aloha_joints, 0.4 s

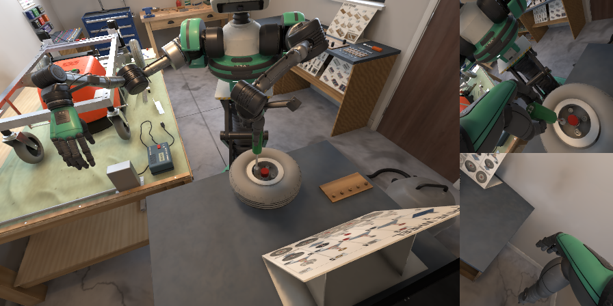R joints 64 51 -22 66 71 -87 -29, 583 -437 280, 0 0 -100, 89 46 0, 95, tips 15 -8 124, 21 102 126, 4 102 125, -12 103 122, -27 100 104. L joints 111 3 -120 45 143 -114 -144, 490 60 256, 1 0 -100, 100 -5 1, 27, tips 14 -24 125, 24 -68 126, 6 -65 125, -10 -43 56, -22 -42 51. Torso joints 319. Base. Camera 1016 49 690, -72 -11 -69, -8 99 -7
[1.933, 0.049, -2.100, 0.788, 2.504, -1.983, -2.521, 0.29, 0.014, -0.024, 0.125, 0.024, -0.068, 0.126, 0.006, -0.065, 0.125, -0.010, -0.043, 0.056, -0.022, -0.042, 0.051, 1.117, 0.894, -0.386, 1.157, 1.239, -1.523, -0.509, 0.99, 0.015, -0.008, 0.124, 0.021, 0.102, 0.126, 0.004, 0.102, 0.125, -0.012, 0.103, 0.122, -0.027, 0.100, 0.104, 0.319, 0.000, 0.000, 0.000]

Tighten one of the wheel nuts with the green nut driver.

[1.904, 0.399, -1.887, 1.121, 2.533, -1.569, -1.694, 0.41, 0.015, -0.019, 0.125, 0.024, -0.074, 0.126, 0.006, -0.073, 0.125, -0.010, -0.041, 0.062, -0.021, -0.040, 0.056, 1.124, 0.895, -0.386, 1.157, 1.239, -1.528, -0.508, 0.99, 0.015, -0.009, 0.124, 0.021, 0.102, 0.125, 0.004, 0.102, 0.125, -0.012, 0.103, 0.122, -0.028, 0.102, 0.104, 0.317, 0.000, 0.000, 0.000]
